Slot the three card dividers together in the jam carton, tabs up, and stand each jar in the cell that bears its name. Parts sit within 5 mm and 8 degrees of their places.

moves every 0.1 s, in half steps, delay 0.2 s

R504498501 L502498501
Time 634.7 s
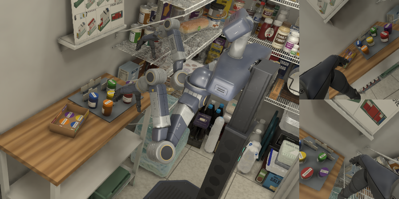C534 R529695656500600500417500556096t515488623i521606624m504606625r487607622l472604602e575694591 L513705539500600500583500444096t515512623i521394624m504394625r487393622l472396602e551713477

hold
Ri501500500r500489501l500498501
R502500501i502500500m501500500r500458494l502476507
Ri502500500m502500500r502437467l506446496
Rm502500500r503449447l507439468
Rr502477457l505461455
Rl501489465
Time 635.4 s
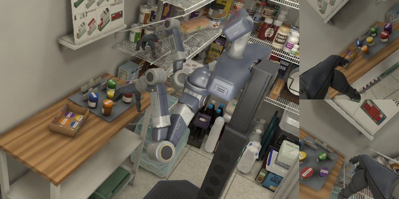C534 R529695656500600500417500556096t515488623i523605624m505606625r488550603l476563606e575694592 L513705539500600500583500444096t515512623i521394624m504394625r487393622l472396602e551713477

Rr500500496l500500486
Rr500500498l500502495
Rr500500498l500501497 B500502500
Rr500500498 B501508501
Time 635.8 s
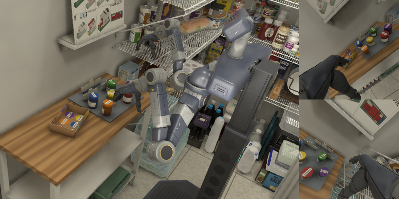C534 R529695656500600500417500556096t515488623i523606624m506606625r490540571l478538563e575694592 L513705539500600500583500444096t515512623i521394624m504394625r487393622l472396602e551713477

Rr500500498l501500498 B501516502
Rr500500498 B502524502
R498498492 B502531503
Rr500501499 B503538504
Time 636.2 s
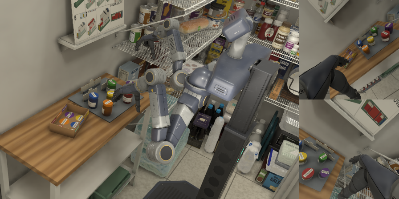C534 R527695654500600500417500556096t515488623i523606624m506606625r490540568l478539560e573694589 L511705537500600500583500444096t515512623i521394624m504394625r487393622l472396602e549713475

Rr500501499 B503544505
B503549505
B504554505
B504558505
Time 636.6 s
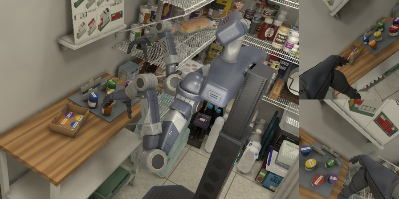C534 R516695639500600500416500555096t515488623i523606624m506606625r490540567l479539560e563694575 L501705522500600500584500445096t515512623i521394624m504394625r487393622l472396602e540713461

B504560506
B504561507
B504562507
B504562506
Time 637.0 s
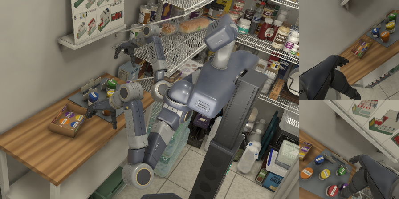C534 R497695614500600500415500553096t515488623i523606624m506606625r490540566l479539560e544694549 L485705497500600500585500447096t515512623i521394624m504394625r487393622l472396602e523713434

L504498501 B504561506
B504558506
B504555505
B504551505
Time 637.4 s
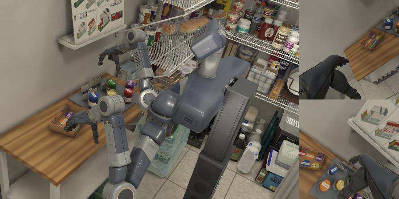C534 R482695593500600500414500552096t515488623i523606624m506606625r490540566l479539560e531694532 L472705476500600500586500448096t515512623i521394624m504394625r487393622l472396602e512713416

B504545505
B503539504
B502533503
B502526502
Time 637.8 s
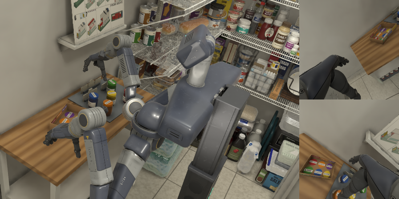C534 R467695573500600500414500550096t515488623i523606624m506606625r490540566l479539560e518694512 L459705456501600500586500450096t515512623i521394624m504394625r487393622l472396602e501713397

B501518502
B501510501
hold
hold
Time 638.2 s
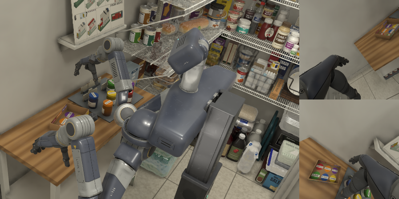C534 R460695562500600500413500550096t515488623i523606624m506606625r490540566l479539560e511694502 L452705444501600500587500450096t515512623i521394624m504394625r487393622l472396602e494713386

hold
hold
hold
hold
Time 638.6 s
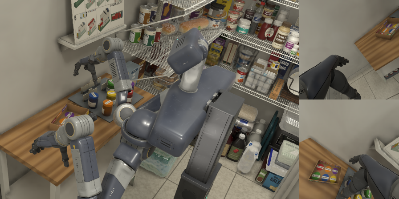C534 R460695563500600500413500550096t515488623i523606624m506606625r490540566l479539560e510694502 L452705445500600500587500450096t515512623i521394624m504394625r487393622l472396602e494713386

hold
hold
R524500507t500502501i500496501m500498500
R548498512t500510501i500486501m500489500
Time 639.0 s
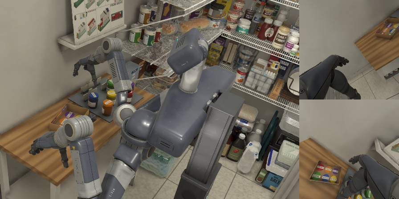C534 R460695562500600500413500550096t515488623i523606624m506606625r490540566l479539560e511694501 L452705444501600500587500450096t515512623i521394624m504394625r487393622l472396602e494713386

R566498533t500511501i501486501m500488500e496498509
R576498557t500514501i501489500m500488500e486476511
R571500581t500512500i500489500m500488500e476466530
R557500592500500502500t500512500i500489500m500488500e470472558
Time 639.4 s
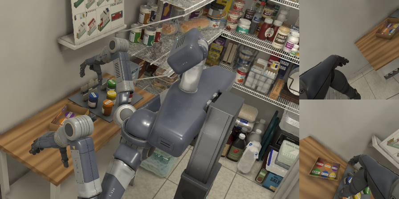C534 R470695567500600500413500550081t515498624i524592626m506596625r490540566l479539560e510692503 L452705444500600500587500450096t515512623i521394624m504394625r487393622l472396602e494713386

R537500603t500512500i500489500m500488500e468478579
R519502606502502502500t500511500i500488500m500488500e473478582
R506502603t500510500i500488500m500488500
R494506595503502503500t500509500i500487500m500488500
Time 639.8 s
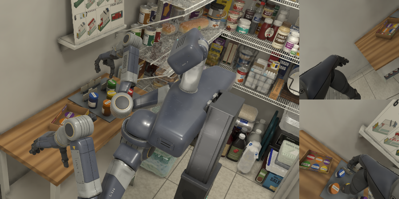C534 R480695588499600500413499550052t515513625i524578626m506581625r490540566l479539560e503687518 L452705445500600500587500450096t515512623i521394624m504394625r487393622l472396602e494713386

R483512594t500509500i500494500m500488500
R477520593503502503500t500510500i500494500m500495500
R471528592503502503500t500504500m500495500
R468534587503502503500t500505500
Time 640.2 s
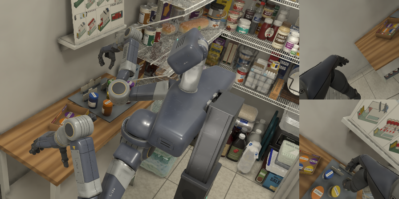C534 R477697609498600501414497551027t515524625i524566626m506566626r490540566l479539560e501684534 L452705445500600500587500450096t515512623i521394624m504394625r487393622l472396602e495713386

R466542581503502503500t500503499i500498499m500497499r500500499
R467548573501500506500t500509497i499496498m500495498r500500497l500500498
R468550562t500501500i500501500m501500500r500500499l500499500
R473554553503502503500m500501501r500500501l500500501
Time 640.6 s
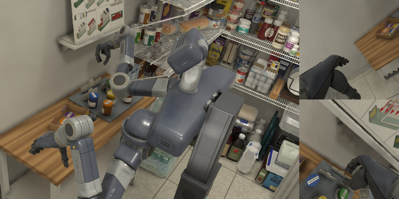C534 R470705627496600503414495552017t515530624i524562625m506562625r490540566l479539559e503686548 L452705445500600500587500450096t515512623i521394624m504394625r487393622l472396602e495713386

R475558544l500500501
R475562538503502503500m500501500
R476568532
R479572527
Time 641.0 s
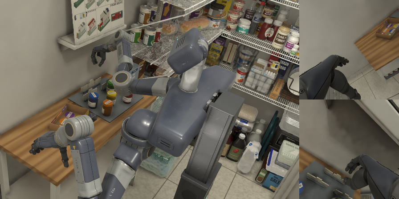C534 R464717639494600503415493552017t515531624i524563625m506562625r490540566l479539560e505690555 L452705445500600500587500450096t515512623i521394624m504394625r487393622l472396602e495713386

R484574522e513522514
R489570515
R495556507
R498538502
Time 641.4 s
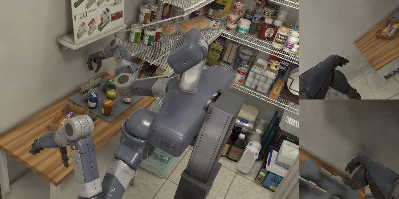C534 R459733645493600504415492552018t515530625i524563626m506563625r490540566l479539560e508695559 L452705445500600500587500450096t515512623i521394624m504394625r487393622l472396602e495713386

R500518502
hold
R502500500
hold
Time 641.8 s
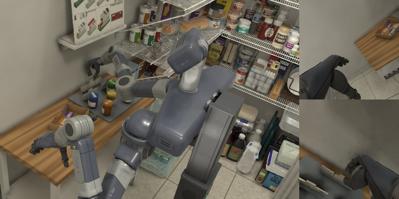C534 R458740646493600504415492552018t515530625i524563626m506563625r490540566l479539560e509697560 L452705445500600500587500450096t515512623i521394624m504394625r487393622l472396602e495713386

hold
hold
R504498499
hold
R504498499
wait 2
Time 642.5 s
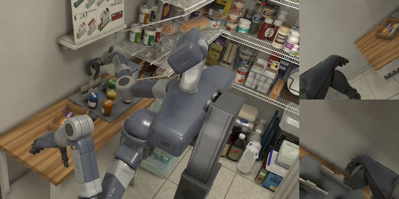C534 R458740645493600504415492552018t515530625i524563626m506563625r490540566l479539560e509698560 L452705445500600500587500450096t515512623i521394624m504394625r487393622l472396602e495713386

R502512500
R500524502
R500528502
R502524502
R502520500500500502500
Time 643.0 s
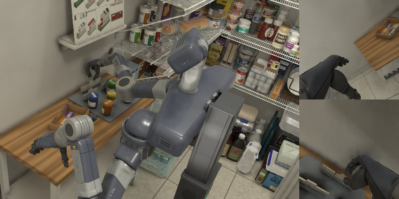C534 R458743646493600504415492552018t515530625i524563626m506563625r490540566l479539560e510699560 L452705445500600500587500450096t515512623i521394624m504394625r487393622l472396602e495713386

R502516500
hold
R504502499
hold
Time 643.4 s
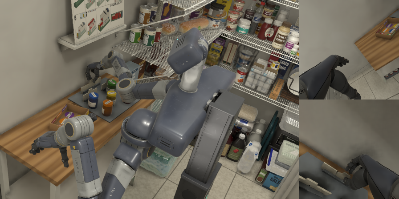C534 R458748646492600504415491552018t515530625i524563626m506563625r490540566l479539560e511701560 L452705445500600500587500450096t515512623i521394624m504394625r487393622l472396602e495713386

hold
Rt500505500i500495500m500496500
Rt500506500m500495500
Ri500494500m500495500
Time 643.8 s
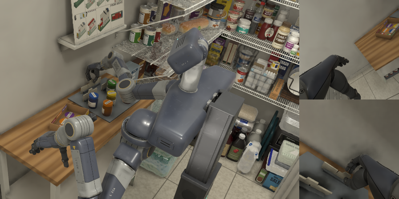C534 R458748646492600504415491552017t515530625i524563626m506563625r490540566l479539560e511701560 L452705445500600500587500450096t515512623i521394624m504394625r487393622l472396602e495713386

Rt500505500i500494500m500495500
Rt500505500i500494500m500495500
Rt500505500i500494500m500495500
R502496500m500495500
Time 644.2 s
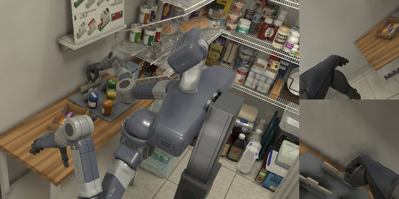C534 R458748646492600504415491552004t515537625i524556626m506556625r490540566l479539560e511701560 L452705445500600500587500450096t515512623i521394624m504394625r487393622l472396602e495713386

R502482500t500506498i499496498m500498499r500500499
R502466500t501512495i498495497m499497497r500500497l500500497
R501452496t502516493i498494496m499495496l501500497e489476494
R501444487t502515494i498493497r500500497
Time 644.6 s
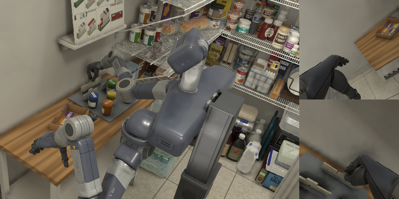C534 R458745646492600504415491552000t515538625i524553626m507553626r490540566l479539559e511701560 L452705445500600500587500450096t515512623i521394624m504394625r487393622l472396602e495713386

R499444476i498492497m500493497r500500497l501501498
R497450466l501500498
R494456452500498500500r500500497l500500498
R493464438m499493497r500500497l500500498
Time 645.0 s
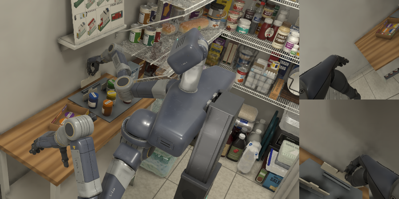C534 R457733641492600504415491552000t515540624i524553625m507554625r490540562l479540555e507696555 L452705445500600500587500450096t515512623i521394624m504394625r487393622l472396602e495713386

R491472420e487504431
R488480408r500501497l500501498e491508420
R487486401500498500500e496512417
R486494399e504516415
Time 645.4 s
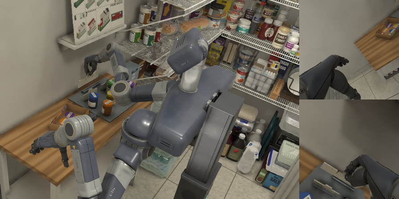C534 R455726624492600505415491551000t515540624i524553625m507554625r490540559l479540553e504697540 L452705445500600500587500450096t515512623i521394624m504394625r487393622l472396602e495713386

R486498399r500501499l500501499e511518418
R487500401498498500500e516516421
R487500401e520516424
R486500399500498500500r499501499e525516427
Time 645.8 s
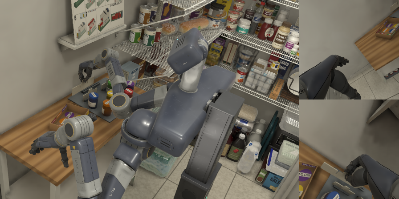C534 R452726605492600505414490551000t515540624i524553625m507554625r490541557l478541552e506700526 L452705445500600500587500450096t515512623i521394624m504394625r487393622l472396602e495713386

R486498399e529514428
R487500401500498500500e531512434
R487504403e534512439
R488510408498498500500
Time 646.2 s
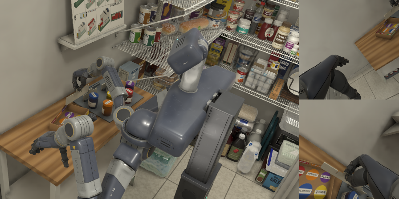C534 R448726583491599505414490550000t515540624i524553625m507554625r490542556l478542551e511704509 L452705445500600500587500450096t515512623i521394624m504394625r487393622l472396602e495713386

R492518426
R494526446
R497530468
R499530486
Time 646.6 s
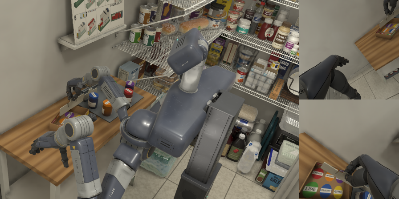C534 R445729564491599505413490549000t515540624i524553625m507553625r490542556l478542551e519707497 L452705444500600500587500450096t515512623i521394624m504394625r487393622l472396602e494713386

R501518496500498500500
hold
hold
hold
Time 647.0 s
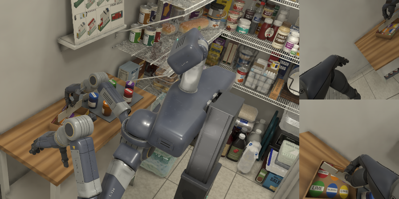C534 R445734561491600504413490548000t515540624i524553625m507553625r490542556l478542551e523711495 L452705445500600500587500450096t515512623i521394624m504394625r487393622l472396602e494713386

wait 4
R504502501502504500500
R504508501502506500500
R504512501502504500500
R502514502
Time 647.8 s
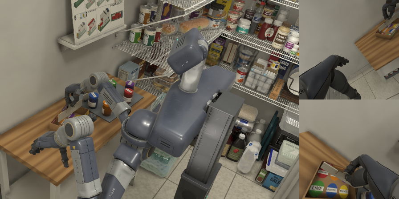C534 R445734561492599505414490550000t515540624i524553625m507553625r490542556l478542551e524712495 L452705445500600500587500450096t515512623i521394624m504394625r487393622l472396602e494713386

R502514500
R502512500500498500500e502500498
R502508500500488500500
R502504502500478500500
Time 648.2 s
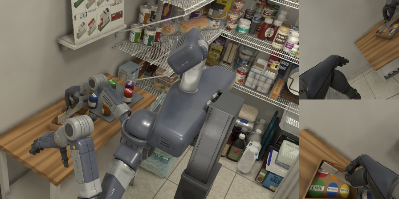C534 R445737561492599506414490551000t515540624i524553625m507553625r490542556l478542551e525713495 L452705445500600500587500450096t515512623i521394624m504394625r487393622l472396602e494713386

R505502503500474500500
R504502501500474502500
R502502502500474502500
R502502502498476500500
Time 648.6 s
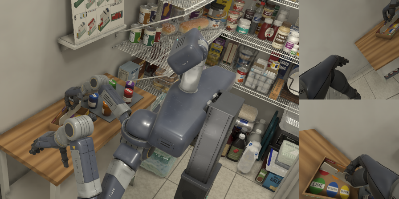C534 R445739561491600505408490538000t515540624i524553625m507553625r490542556l478542551e524713497 L452705445500600500587500450096t515512623i521394624m504394625r487393622l472396602e494713386

R502506502498486500500
R502510502t502513496m499492496r500501499l500500499
R504516501500502500500
R504520499500504500500
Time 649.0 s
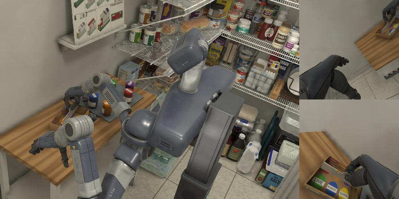C534 R445740561490599503403490523000t515540624i524553625m507553625r490542556l478542551e522715500 L452705445500600500587500450096t515512623i521394624m504394625r487393622l472396602e494713386

R502522500e505504497
R502520502
R502518502
R502516502
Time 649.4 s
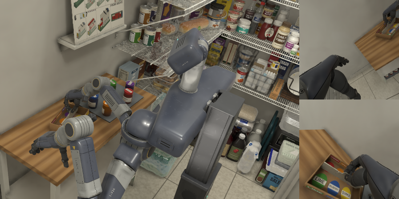C534 R445744561490599503404490525000t515540624i524553625m506553625r490543555l478542551e524717500 L452705445500600500587500450096t515512623i521394624m504394625r487393622l472396602e494713386

R502508500
hold
hold
hold
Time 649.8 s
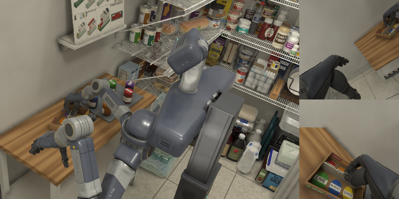C534 R445747561490599504404490525000t515540624i524553625m506553625r490543555l478542551e525718500 L452705445500600500587500450096t515512623i521394624m504394625r487393622l472396602e494713386

R503500503498498498500
R503502503493496495500
R503504503
R502506502498498500500
R502506502
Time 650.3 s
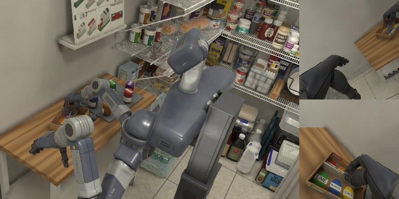C534 R445748562492600501403492524000t515540624i524553625m506553625r490543555l478542551e524717501 L452705445500600500587500450096t515512623i521394624m504394625r487393622l472396602e494713386

R502506502
hold
hold
hold
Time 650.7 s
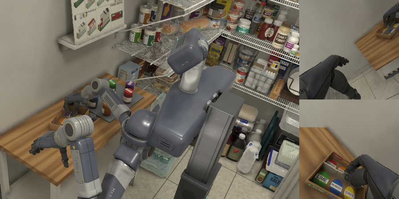C534 R445749562492600500403492523000t515540624i524553625m506553625r490543555l478542551e524717502 L452705445500600500587500450096t515512623i521394624m504394625r487393622l472396602e494713386

Rt501507498i499497499m500497499
Rt500499500i500499500m500499500
Rt500498500i500501500m500501500
Rt500497500i500503500m500503500
Rt500497500i500504500m500504500
